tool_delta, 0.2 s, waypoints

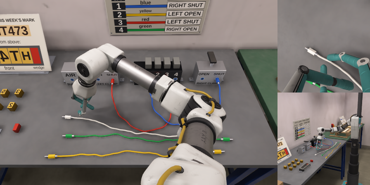R -266 676 465, -39 92 8, 90 39 -19, 43, tips 0 53 154, 13 7 200, -13 7 199. Base. Camera 1594, -1 78 63, 100 2 0

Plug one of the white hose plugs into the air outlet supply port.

R488490515501495487501t500500500i500500500m500500500 B500500500
